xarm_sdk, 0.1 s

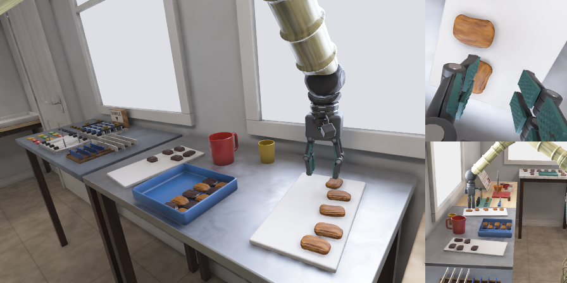R 835 -456 67, 1 1 -100, -20 98 1, 50. Base. Camera 193 -710 391, 67 68 -32, 68 -73 -12
arm.set_servo_cartesian([835.2, -455.8, 67.3, 179.7, 0.6, -168.2])
arm.set_gripper_position(383)
base.move(0.0, 0.0, 0.0)

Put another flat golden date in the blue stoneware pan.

arm.set_servo_cartesian([848.7, -474.0, 58.7, 179.6, 0.6, -175.7])
base.move(0.1, 0.0, 0.0)
